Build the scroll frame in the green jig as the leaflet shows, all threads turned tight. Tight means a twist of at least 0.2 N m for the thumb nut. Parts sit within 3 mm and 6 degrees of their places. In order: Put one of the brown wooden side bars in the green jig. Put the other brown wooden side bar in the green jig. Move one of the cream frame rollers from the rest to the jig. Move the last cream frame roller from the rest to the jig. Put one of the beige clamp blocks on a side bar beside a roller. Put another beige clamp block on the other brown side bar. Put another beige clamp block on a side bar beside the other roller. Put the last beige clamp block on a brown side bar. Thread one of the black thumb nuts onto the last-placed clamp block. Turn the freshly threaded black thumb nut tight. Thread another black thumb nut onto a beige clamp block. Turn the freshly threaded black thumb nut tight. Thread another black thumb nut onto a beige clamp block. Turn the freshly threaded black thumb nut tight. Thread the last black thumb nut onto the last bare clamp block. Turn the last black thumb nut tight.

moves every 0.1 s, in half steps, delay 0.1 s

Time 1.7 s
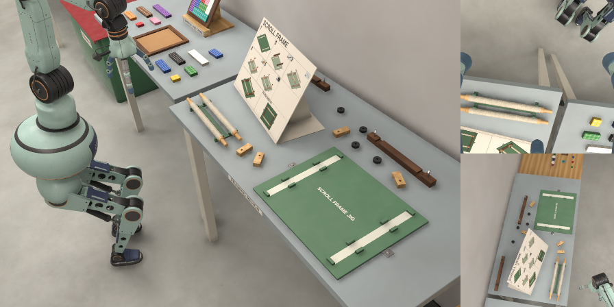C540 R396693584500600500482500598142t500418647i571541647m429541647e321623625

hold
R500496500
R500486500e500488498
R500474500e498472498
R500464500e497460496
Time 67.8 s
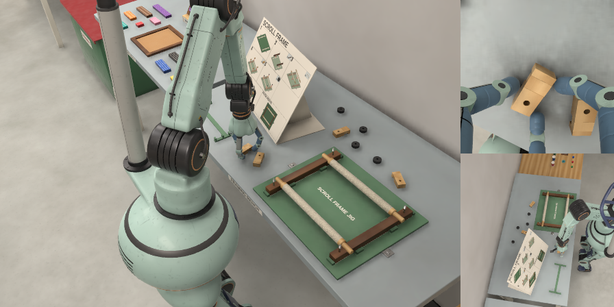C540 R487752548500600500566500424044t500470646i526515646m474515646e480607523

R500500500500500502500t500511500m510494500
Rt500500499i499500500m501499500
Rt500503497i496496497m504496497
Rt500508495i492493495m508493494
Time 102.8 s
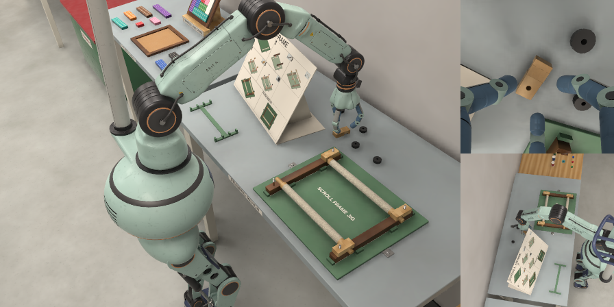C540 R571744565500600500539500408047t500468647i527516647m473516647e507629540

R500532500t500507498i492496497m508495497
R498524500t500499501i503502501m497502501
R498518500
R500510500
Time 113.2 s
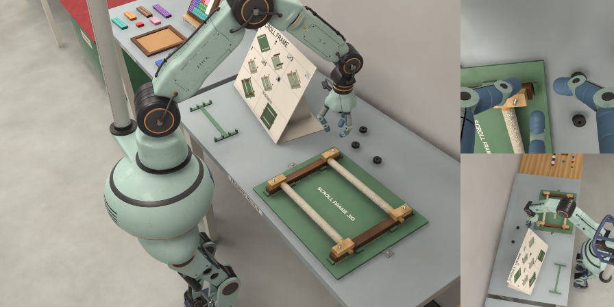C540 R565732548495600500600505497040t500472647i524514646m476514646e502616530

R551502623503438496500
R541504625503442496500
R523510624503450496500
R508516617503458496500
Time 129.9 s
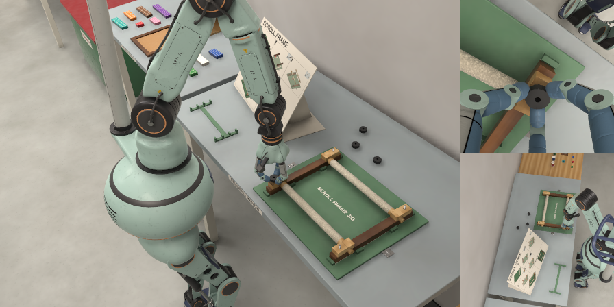C540 R509740502501600500452501588020t500482646i517510646m485509646e481596509

R500500500502612500500
R500498500500610500500
R500498500500610500500
R500500500500612500500
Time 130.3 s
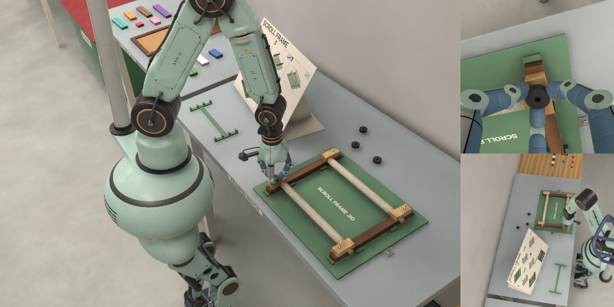C540 R509740502500600500531500595020t500482646i517510646m485509646e481596509

R500500500500614500500
R500500500500612500500
R500500500502612498500
R500500500502610498500
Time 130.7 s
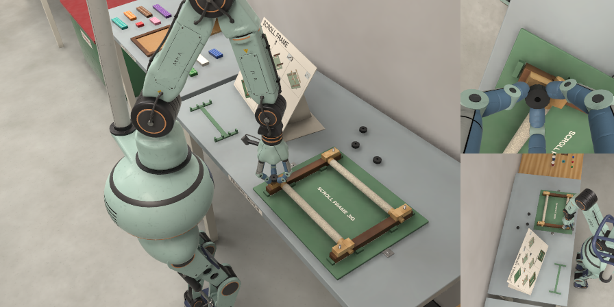C540 R509740502500600500592500540020t500482646i516510646m485509646e481596509

R502498500500610500500
R502498500500610500500
R502500500500612500500
R500500500500612500500
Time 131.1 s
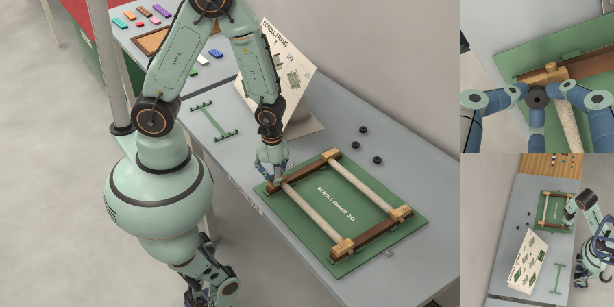C540 R509740502500600500592500460020t500482646i516510646m484509646e481596509

R500500500500610500500
R500500500500610498500
R500500500500612498500
R502500500500612500500
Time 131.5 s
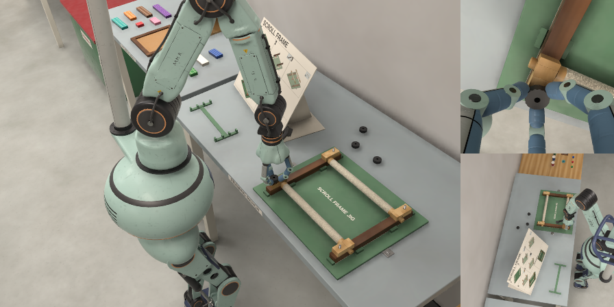C540 R509740502500600500532500405020t500482646i516510646m484509646e481596509

R502500500502612500500
R500500500500612500500
R500498500500612500500
R500500502500610500500
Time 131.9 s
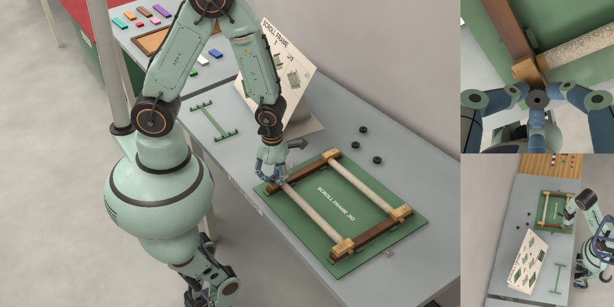C540 R509740502500600500452500412020t500482646i516510646m484509646e481596508

R500500500500610500500
R500500500500588500500
R500500500500542500500m514493493
hold
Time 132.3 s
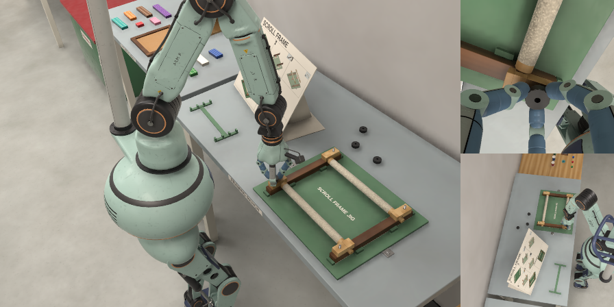C540 R509740502500600500407500463020t500482646i516510646m484509646e481596508

hold
R500498500500500500500t500508496i490493494m510495495
Rt500503499i497498499m503498499
Rt500499500i501501500m499500500
R500500500t500497500i502501500m498501500
hold
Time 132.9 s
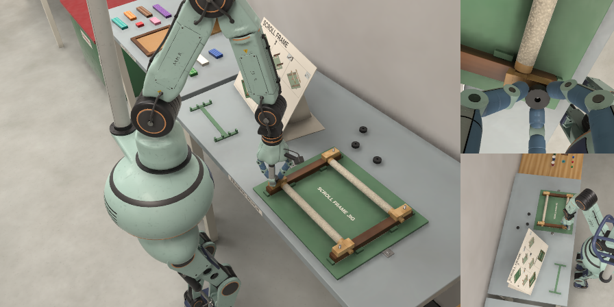C540 R509740502500600500407500464023t500481646i517511646m483510646e481596508

hold
R500500500500492500500t500498500i502501500m498501500
R500500500500454500500
R500498500500414500500t500498500i502501500m498501500
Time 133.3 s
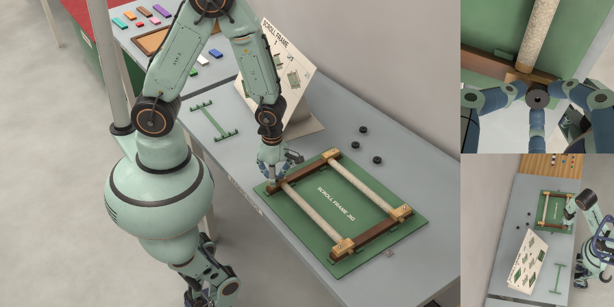C540 R509740502500600500409500459027t500478646i519511646m481510646e481596508

R500498500500394500500t500498500m498501500
R500498500500388500500i501500500
R500500500500388500500i501500500
R500500500500390500500
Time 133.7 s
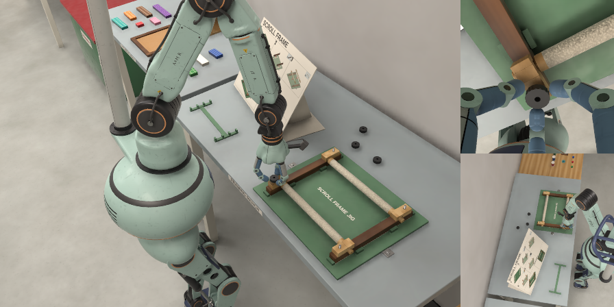C540 R509740502500600500465500406031t500476646i520512646m479512646e481596508

R500500500500388500500
R500500500500390500500
R500500500500390500500
R500500500500390500500
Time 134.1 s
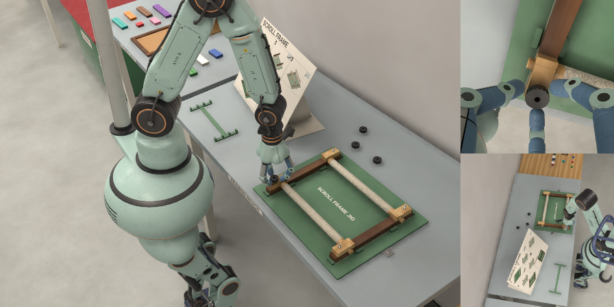C540 R509740502500600500545500410032t500476646i521512646m479512646e481596509

R500500500500390500500
R500500500500390500500
R500500500500388500500
R500500500500388500500
